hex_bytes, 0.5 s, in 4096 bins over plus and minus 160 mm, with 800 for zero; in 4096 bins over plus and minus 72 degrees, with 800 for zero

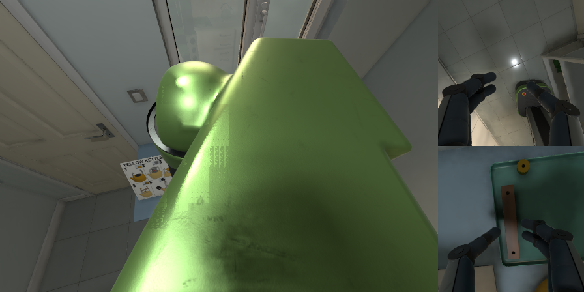R -145 972 631, -6 97 25, 97 0 23, 34, tips 0 -26 145, 12 25 146, -12 25 146. L -611 822 -285, -10 99 3, 27 0 96, 50, tips 0 35 145, 12 -33 146, -12 -33 146. Base. Head -85 57. Camera 1030, 0 83 55, 100 0 0

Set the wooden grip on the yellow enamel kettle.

7E28338FF8027FC7F3B9B8007F97FA8007F98048007FF80C8038097FD800800800987800800800800800800800800800800800800800800
